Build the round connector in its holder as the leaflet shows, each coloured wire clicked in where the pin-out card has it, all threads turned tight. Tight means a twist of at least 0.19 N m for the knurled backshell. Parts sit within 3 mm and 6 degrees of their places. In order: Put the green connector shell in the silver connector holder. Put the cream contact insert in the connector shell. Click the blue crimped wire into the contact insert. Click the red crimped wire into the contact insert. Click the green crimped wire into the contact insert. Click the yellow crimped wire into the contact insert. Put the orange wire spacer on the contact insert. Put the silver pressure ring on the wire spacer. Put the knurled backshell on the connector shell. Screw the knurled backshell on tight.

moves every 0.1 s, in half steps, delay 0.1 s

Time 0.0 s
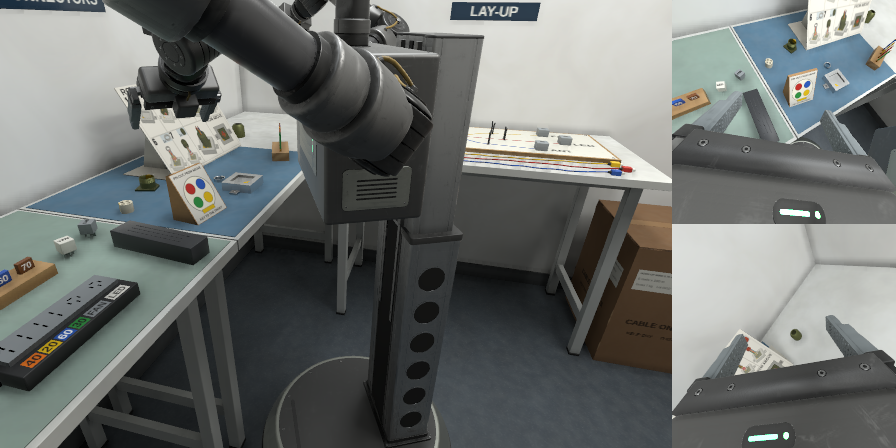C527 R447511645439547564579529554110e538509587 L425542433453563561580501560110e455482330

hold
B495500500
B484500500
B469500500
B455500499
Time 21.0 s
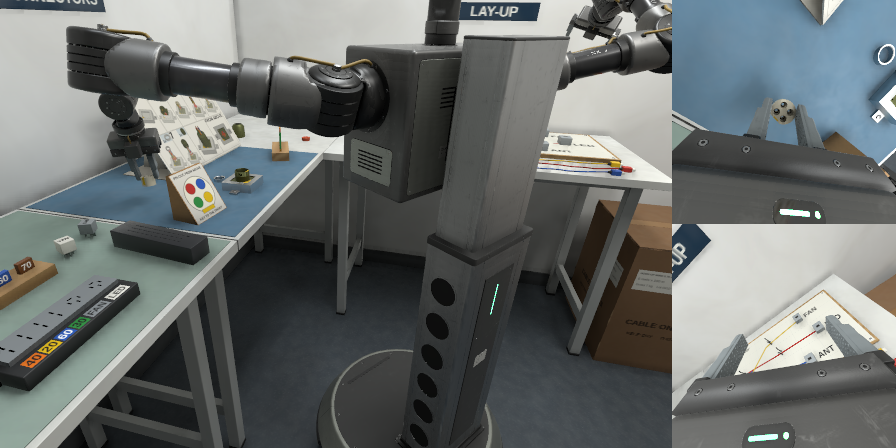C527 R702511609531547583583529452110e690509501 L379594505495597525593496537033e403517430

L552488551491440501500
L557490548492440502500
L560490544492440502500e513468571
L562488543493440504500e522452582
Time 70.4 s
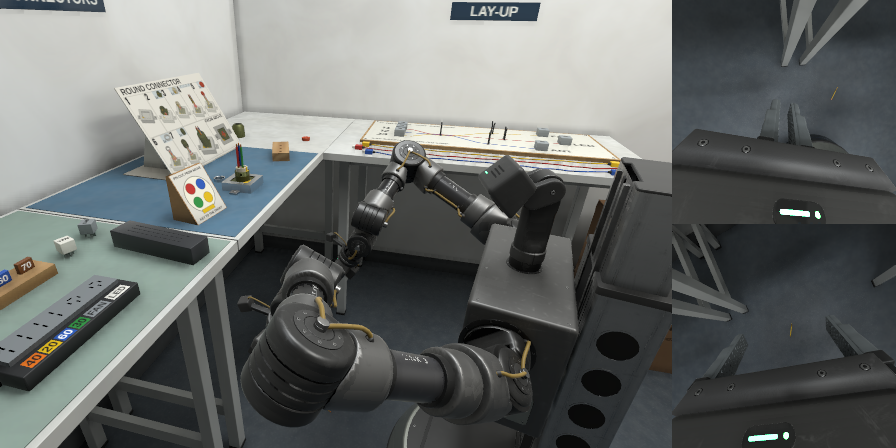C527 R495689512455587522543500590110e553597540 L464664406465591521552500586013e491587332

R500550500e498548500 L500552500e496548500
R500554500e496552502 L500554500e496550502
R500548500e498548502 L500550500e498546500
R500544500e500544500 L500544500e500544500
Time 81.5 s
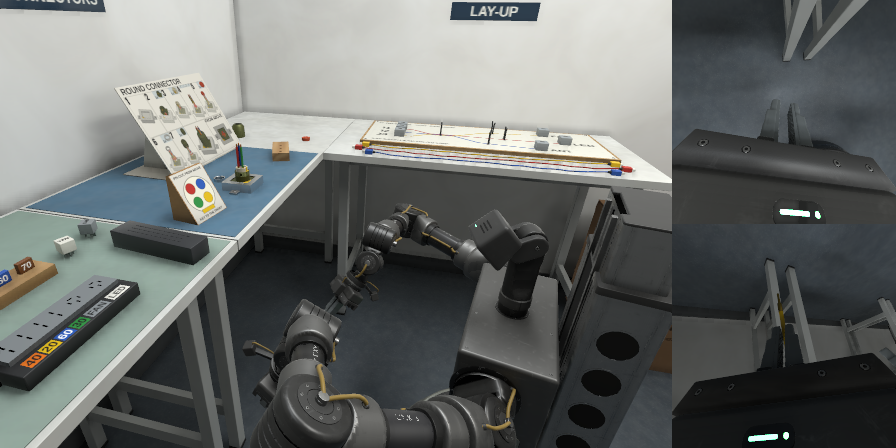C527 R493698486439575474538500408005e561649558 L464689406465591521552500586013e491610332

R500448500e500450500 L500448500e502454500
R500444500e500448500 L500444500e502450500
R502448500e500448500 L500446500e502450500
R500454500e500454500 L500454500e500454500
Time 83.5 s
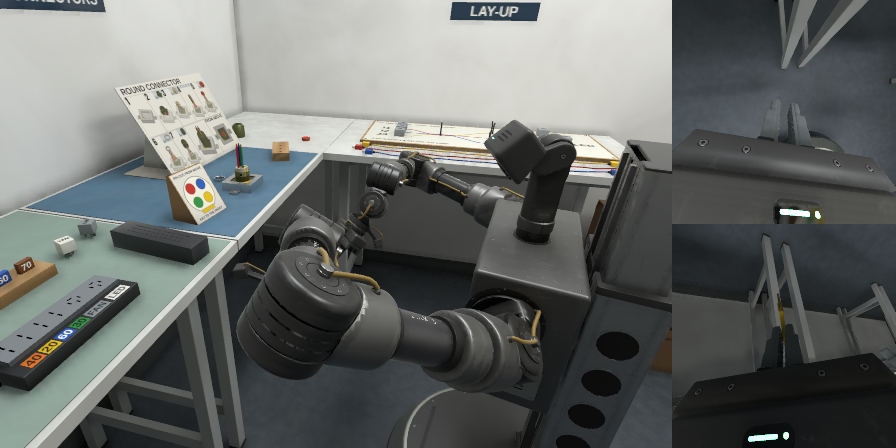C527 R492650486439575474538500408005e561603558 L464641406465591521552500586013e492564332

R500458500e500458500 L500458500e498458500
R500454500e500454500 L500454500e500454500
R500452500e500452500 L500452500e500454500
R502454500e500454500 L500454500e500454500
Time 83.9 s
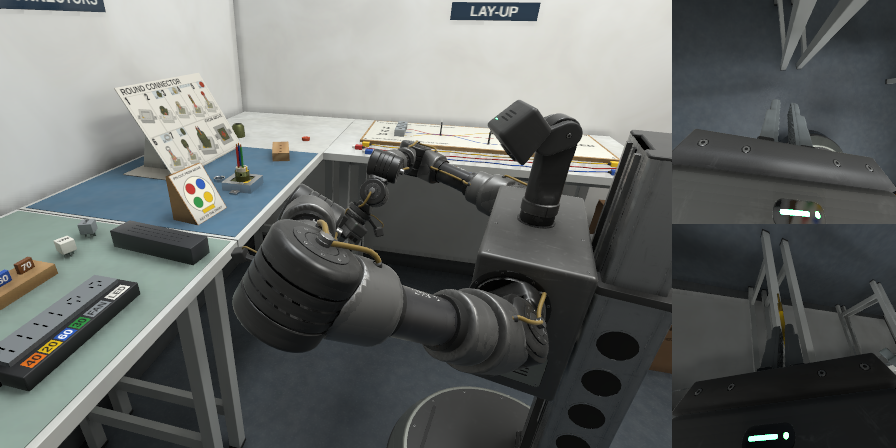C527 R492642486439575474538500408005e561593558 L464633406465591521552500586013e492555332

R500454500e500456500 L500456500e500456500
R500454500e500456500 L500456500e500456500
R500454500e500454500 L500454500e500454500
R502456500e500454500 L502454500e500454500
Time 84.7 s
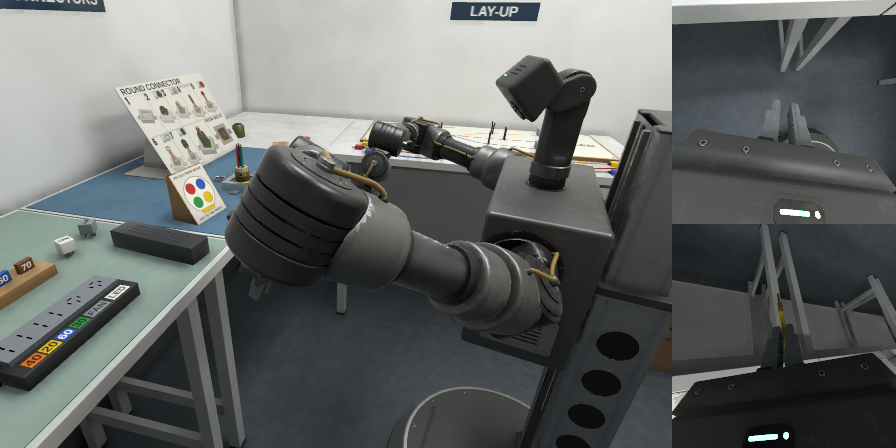C527 R492623486439575474538500408005e561575558 L464615405465591521552500586013e492537332

R500458500e500458500 L500458500e500458500
R500458500e500458500 L500458502e500458500
R500458500e500460500 L500460502e500458502
R502460500e500460500 L500460500e500460500
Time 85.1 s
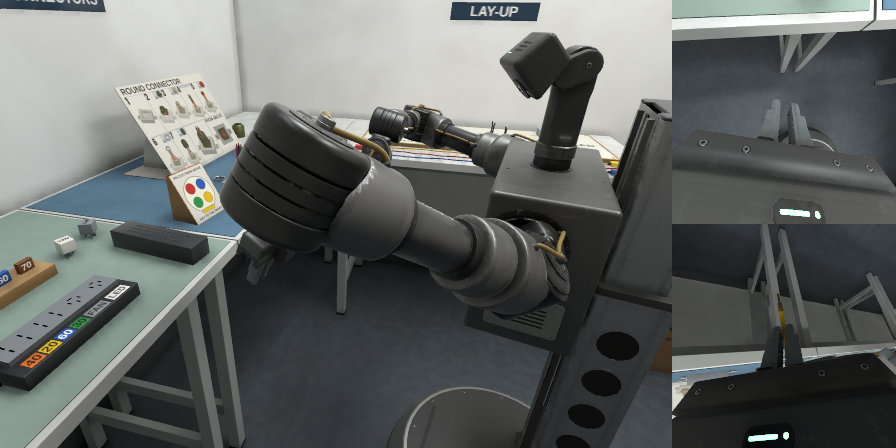C527 R492615486439575474538500408005e561567558 L464606406465591521552500586013e492528332

R500460500e500460500 L500460500e500460500
R500464500e500464500 L500464500e498462500
R500470500e500468500 L500472500e496464500
R500478500e500476500 L500478500e496472500
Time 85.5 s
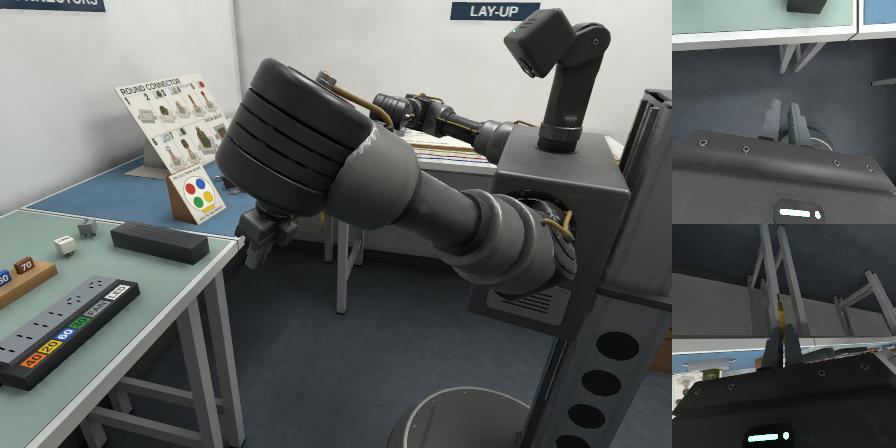C527 R492607486439575474538500408005e561559558 L464599406465591521552500586013e491520332

R500486500e500484500 L502486498e498482500
R500492500 L502492500
L500496500
hold
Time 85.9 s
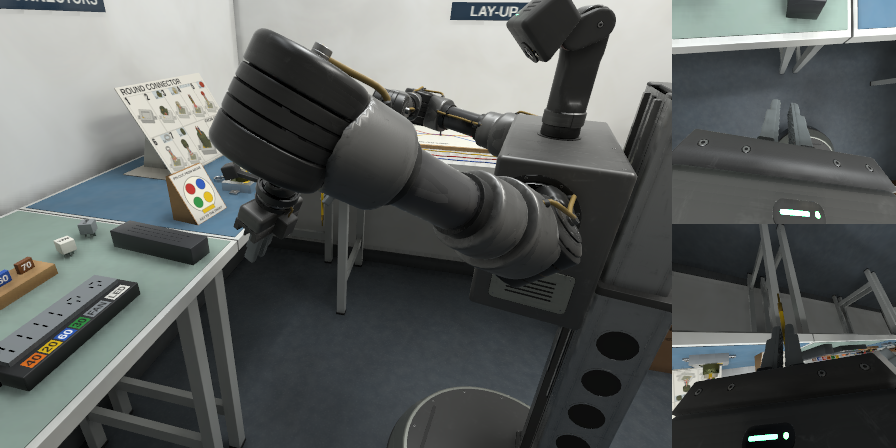C527 R493605486439575474538500408005e561557558 L464596406465591521552500586013e491518332

hold
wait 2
R500492500e500492500 L500492500e500492500
R500482500e500482500 L500480500e500482500
R500468500e500470500 L500468500e500470500
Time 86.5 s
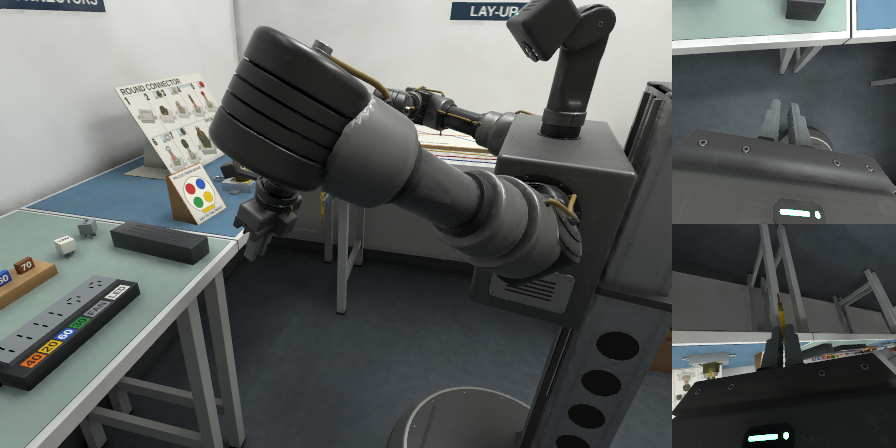C527 R492603486439575474538500408005e561555558 L464594406465591521552500586013e491516332

R502460500e500460500 L502460500e500462500
R502450500e500452500 L502452500e502454500
R500446500e500448500 L500446500e504450498
R500446500e500450500 L500446500e504452498
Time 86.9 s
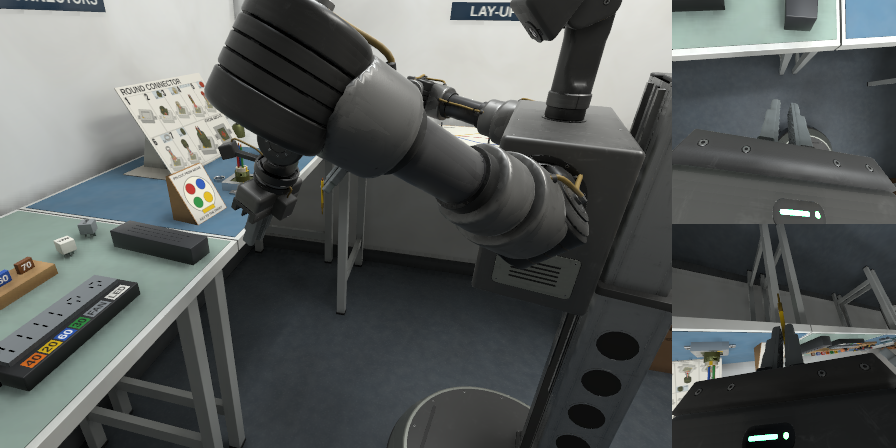C527 R492593486438575474538500408005e561546558 L464585406465591521552500586013e491508332

R500456500e500456500 L500456500e500458500
R500460500e500458500 L500458500e498460500
R500458500e500458500 L500458500e500458500
R502458500e500460500 L500458500e500458500
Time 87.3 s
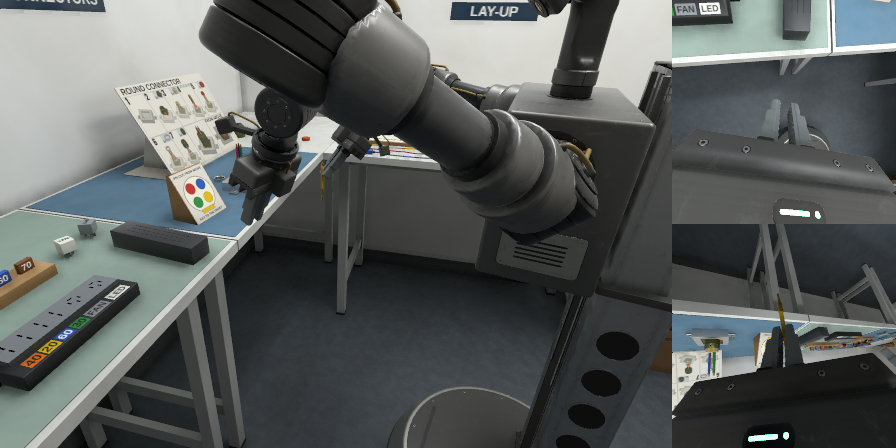C527 R492584486439575474538500408005e561537558 L464576406465591521552500586013e492499332

R502456500e500458500 L502456500e500456500
R500454500e500454500 L500454500e500454500
R500456500e500456500 L500456500e500456500
R500458500e500458500 L500458500e500458500
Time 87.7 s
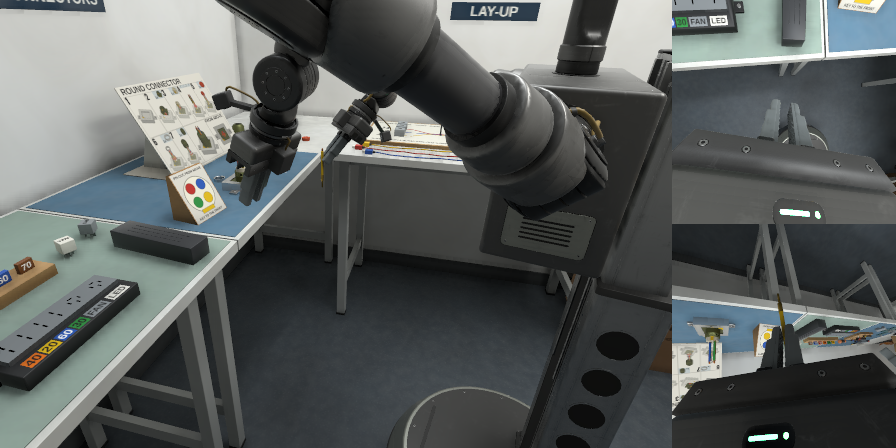C527 R493575486439575474538500408005e561528558 L464567406465591521552500586013e492490332

R500460500e500458500 L500458500e500458500
R500458500e500458500 L500458500e500458500
R500456500e500458500 L500458500e500458500
R500456500e500458500 L500458500e500458500
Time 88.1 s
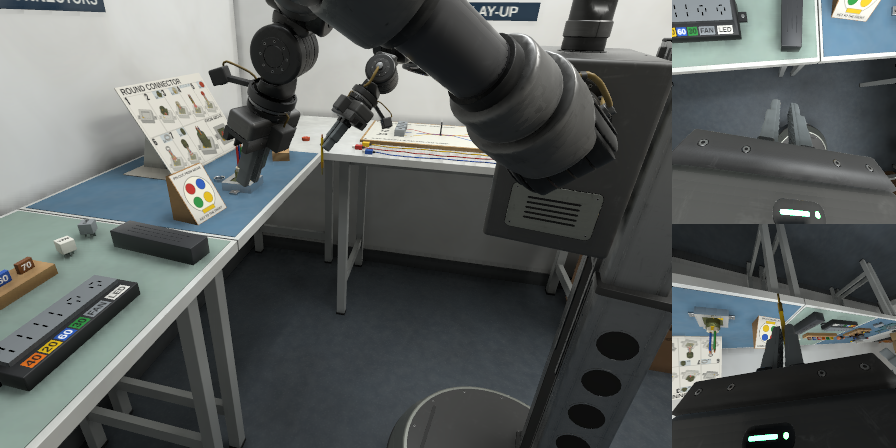C527 R492567486439575474538500408005e561520558 L464558406465591521552500586013e492481332

R500458500e500458500 L500458500e500458500
R502460500e500458500 L500458500e500458500
R502456500e500456500 L502456500e500456500
R500456500e500458500 L502456500e498456500
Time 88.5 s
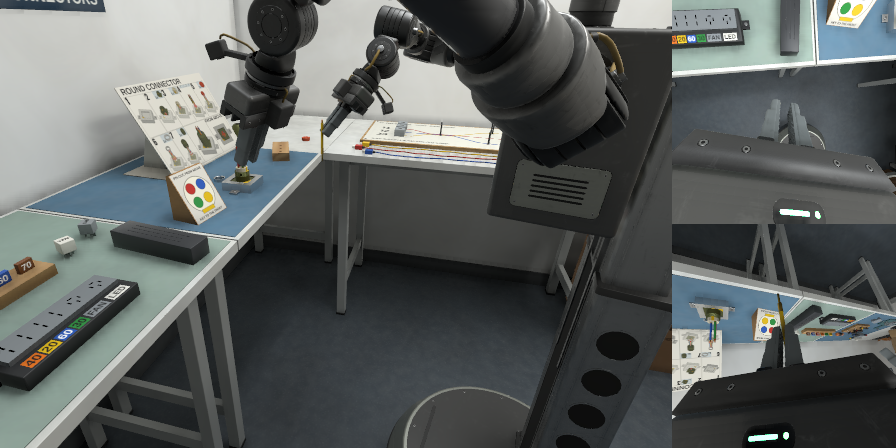C527 R493558486439575474538500408005e561511558 L464550406465591521552500586013e492472332

R500462500e500462500 L500462500e496458502
R500474500e500470500 L500474500e496466502
R500484500 L500486500e498480502
hold
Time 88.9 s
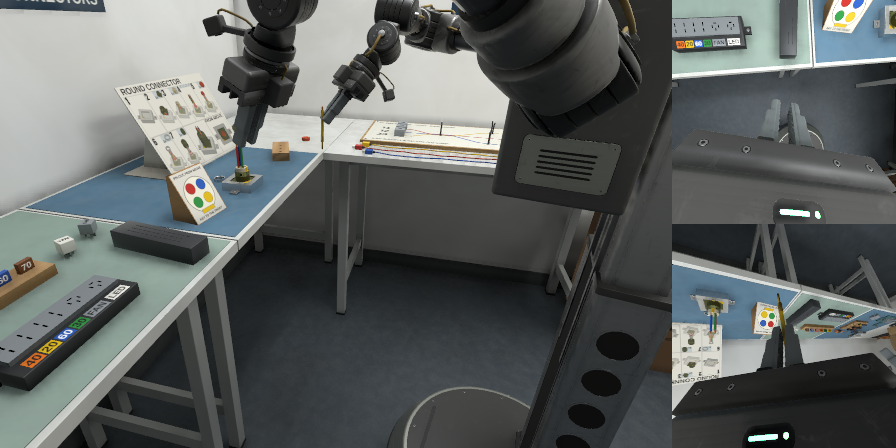C527 R493552486439575474538500408005e561505558 L464544406465591521552500586013e491466332

R500498500
hold
hold
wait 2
B500500493
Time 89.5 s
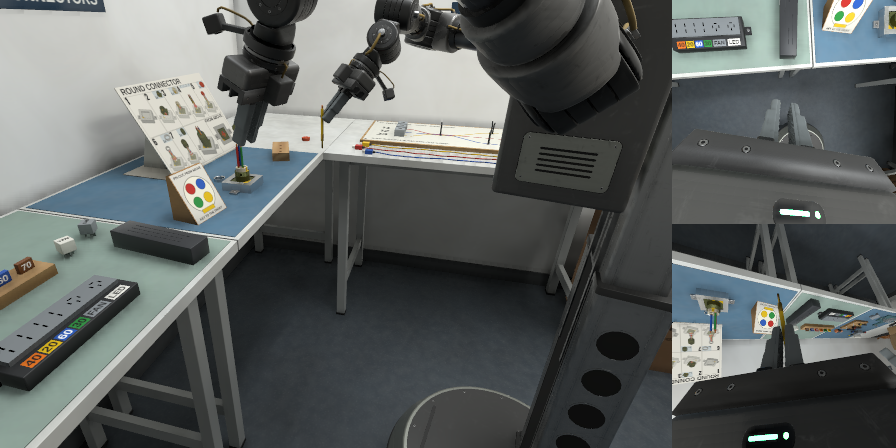C527 R492552486439575474538500408005e561505558 L464544406465591521552500586013e491466332

B500500481
R502498502 L500498502 B500500465
L503498506 B500500452
R503500506 L503498508 B500500440
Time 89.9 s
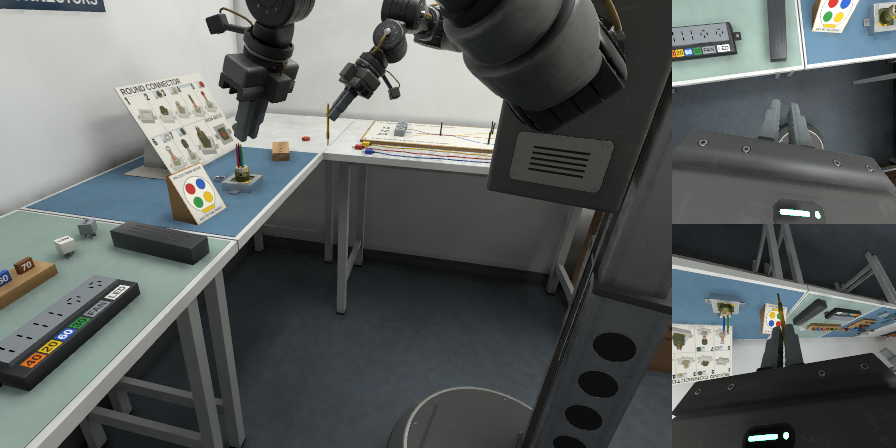C527 R499552495437575480530500405005e573504562 L463544418467591524559500581013e484466343

R503500506 B500500432
B500500427
B500500426
R502498499500502500500 L500498500 B500500427
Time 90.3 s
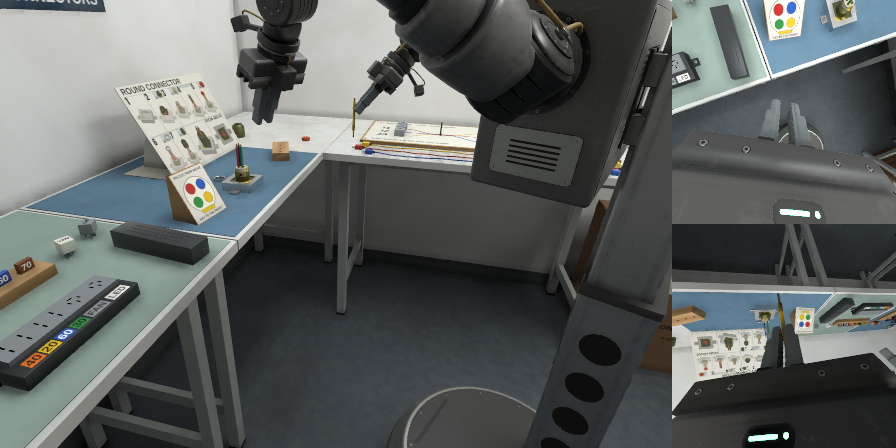C527 R517552517434575493510500400005e604505566 L466544449473591530574500567013e471465371

B500500429
B500500437
R499500498 B500500448
L501500497 B500500461
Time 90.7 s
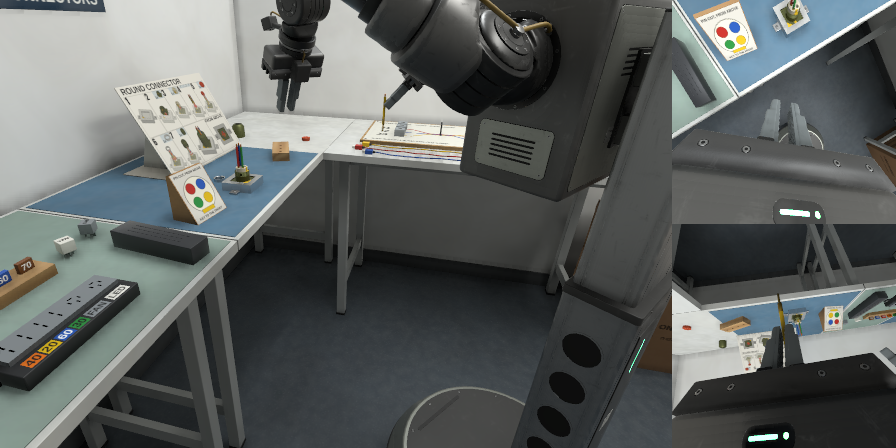C527 R537552533434575506490499400005e631504565 L474543475479591535586500552013e464465397

L499500494 B500500474
L497500495 B500500489
R496498498500498500500 L497500495 B505500498
B514500501
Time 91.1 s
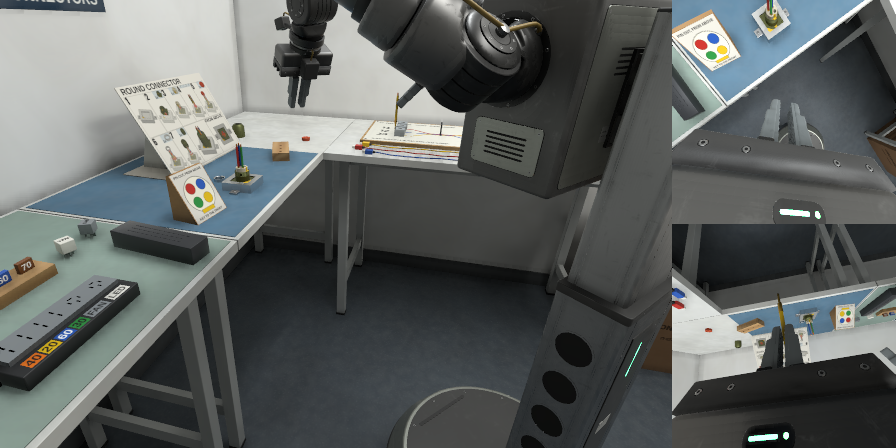C527 R542552536434574509486500401005e637505564 L476543481480591536588500548013e463466404

B524500501
B534500500
B543500500
B550500500
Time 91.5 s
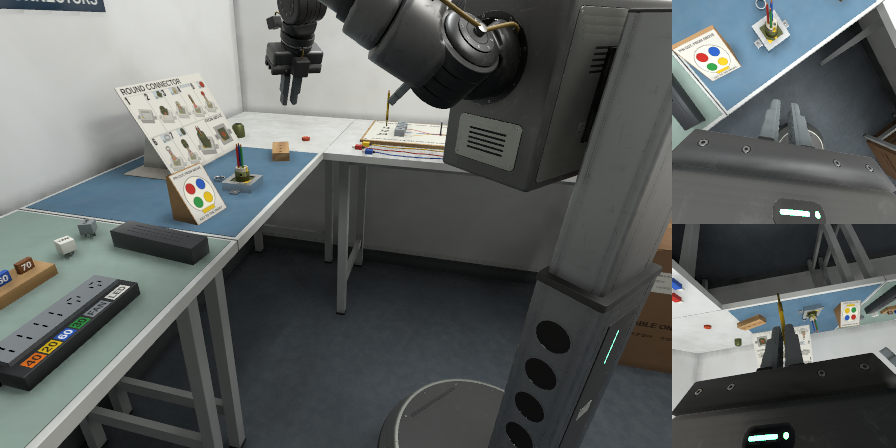C527 R535552547434574509486500401005e630505575 L469543492480591536588500548013e455466415

B557500500
R499500498 B563500500
B567500500
B569500499
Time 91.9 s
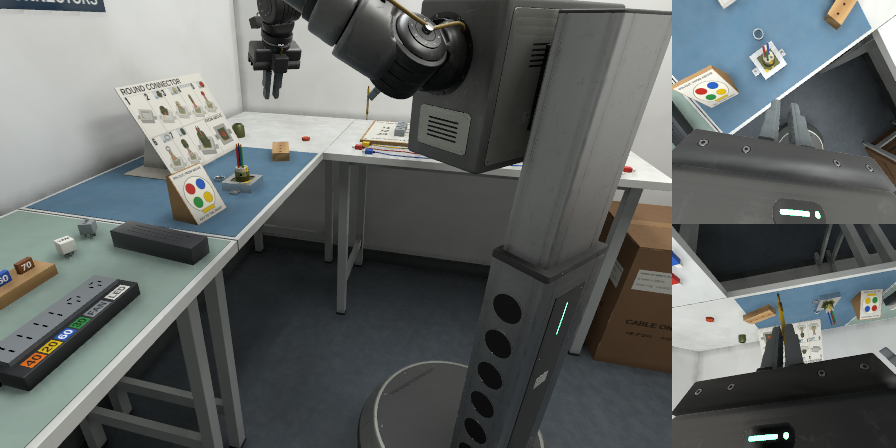C527 R520552568434575509486500401005e615505596 L455543513480591536588500548013e441466436

B570500499
B570500499
B568500500
B566500500
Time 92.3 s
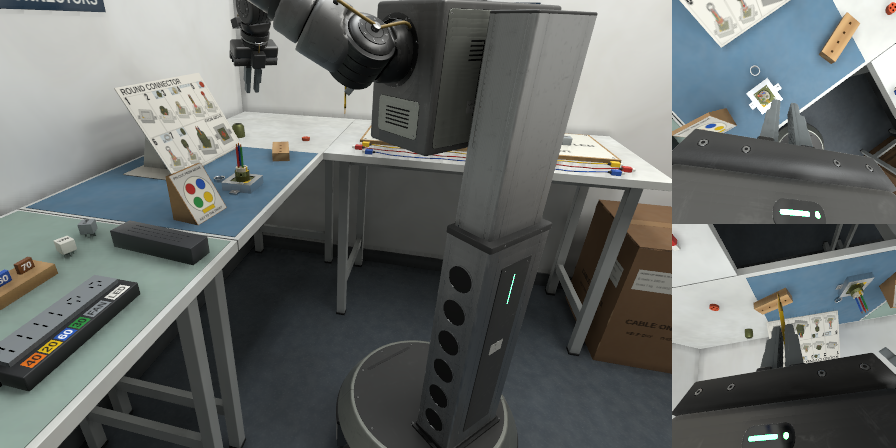C527 R504552593434575509486499401005e599505621 L438544538480591536588500547013e424466461

B561500500
B554500499
B547500499
B539500500
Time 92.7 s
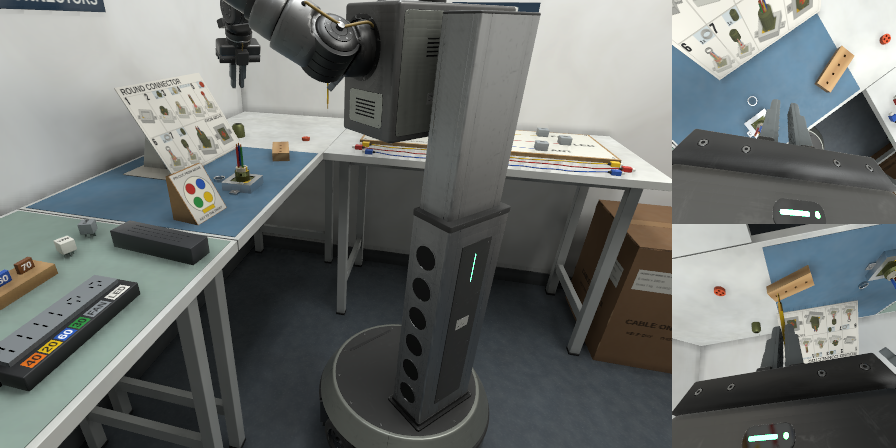C527 R490552613434575509486499401005e586505640 L425544558481591536588500547013e411466481

B530500500
B519500500
B510500500
B503500504
